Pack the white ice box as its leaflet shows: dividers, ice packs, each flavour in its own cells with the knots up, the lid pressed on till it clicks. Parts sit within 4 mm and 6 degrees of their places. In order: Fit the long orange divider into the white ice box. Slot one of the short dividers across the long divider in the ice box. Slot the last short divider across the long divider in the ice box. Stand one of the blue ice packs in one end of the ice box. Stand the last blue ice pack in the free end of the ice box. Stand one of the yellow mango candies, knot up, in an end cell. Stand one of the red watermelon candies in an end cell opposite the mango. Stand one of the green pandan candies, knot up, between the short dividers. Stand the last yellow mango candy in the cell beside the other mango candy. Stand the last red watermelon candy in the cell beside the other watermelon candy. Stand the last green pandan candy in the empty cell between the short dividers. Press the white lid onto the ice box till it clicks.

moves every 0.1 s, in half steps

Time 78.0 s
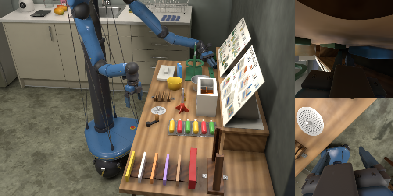C532 R472750640500600500434500425094e419714695 L619758772541543420590494543015e523700808

L482508517
L475508512
L471508509
L471508505
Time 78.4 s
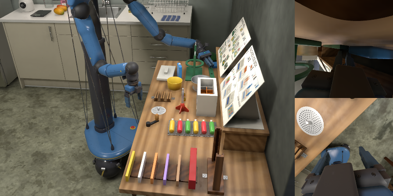C532 R472749640500600500434500425094e419714695 L614758774541543420590494543015e517704809

L472508504
L472506504
L471506505
L471506505
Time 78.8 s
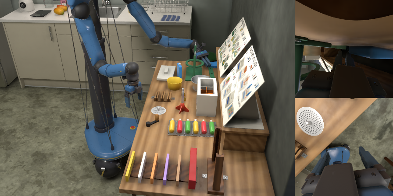C532 R472750640500600500434500425094e419714695 L608758775541543420590494543015e509709808

L471506505
L477506504
L483506502
hold
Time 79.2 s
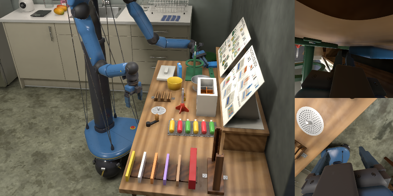C532 R472749640500600500434500425094e419714695 L604758776541543420590494543015e505711808

L496506500
hold
hold
L492506502
L487506505
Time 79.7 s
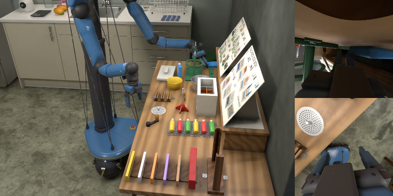C532 R472750640500600500434500425094e419714695 L604758776541543420590494543015e504712808

L480506509
L477506513
L475506516
L475506521
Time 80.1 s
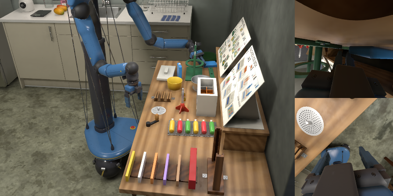C532 R472750640500600500434500425094e419714695 L599758778541543420590494543015e499713808

L475506521
L475506521
L473506522
L471508518
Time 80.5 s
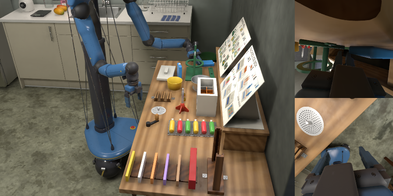C532 R472750640500600500434500425094e419714695 L594758783541543420590494543015e495715808

L470508516
L468508513
L466508509
L466508509
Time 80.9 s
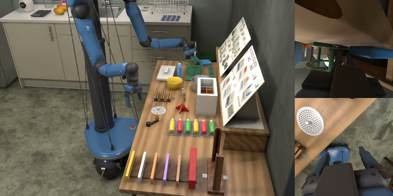C532 R472750640500600500434500425094e419714695 L588758786542543420590494543015e489717808

L466508509
L468508508
L474508507
L481506503
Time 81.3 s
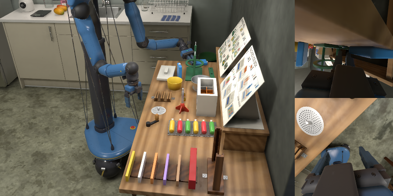C532 R472750640500600500434500425094e419714695 L582758788542543420590494543015e484718807

hold
hold
hold
L496494505
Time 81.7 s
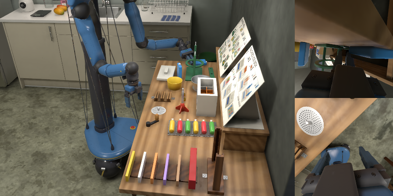C532 R472750640500600500434500425094e419714695 L581758788541544420590494543015e483718807

L495480507503506501500
L499470510517518493500
L503470510532534487519
L508476510545552482500
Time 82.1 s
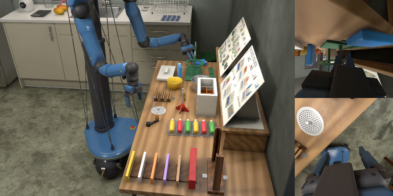C532 R472749640500600500434500425094e419714695 L581752790529555422596482523015e487717808

L514484513553564480540
L521490518556572481540
L524492523555576484540
L526492527552578487540
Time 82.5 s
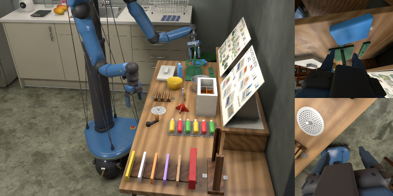C532 R473750640500600500434500425094e419714695 L586750794500582443587472460063e506711810

L529496528548580492538
L532504526545584494500
L534510525539586497500
L532514521531584499500
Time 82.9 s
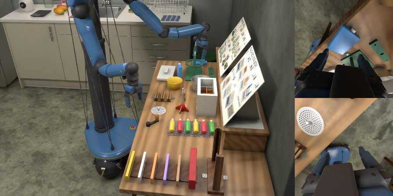C532 R473750640500600500434500425094e419714695 L593751800477595479542491410094e525699806

L529516516522578499500
L519514510514558501500
L510508506509536500500
L504504503504516498500
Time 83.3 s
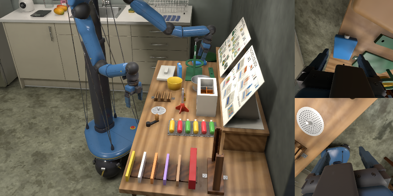C532 R473750640500600500434500425094e419714695 L597754802472596499505500400094e533691801

L501502502500504500500
L500500500
hold
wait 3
L499500498
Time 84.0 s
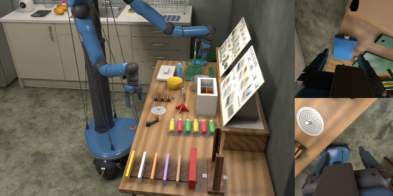C532 R473750640500600500434500425094e419714695 L597754802472596499504500400094e533690801

hold
hold
hold
L499510503
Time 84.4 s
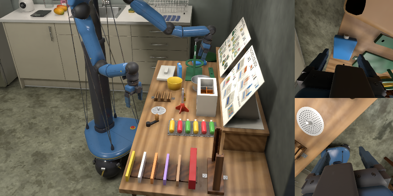C532 R473750640500600500434500425094e419714695 L597754802472596499504500400094e533690801

L498520505
L499530503
L501538502
L501534502
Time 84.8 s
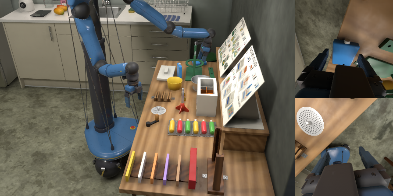C532 R473750640500600500434500425094e419714695 L597762802472596499504500400094e534689801

L500522500
L500510500
hold
L498500501
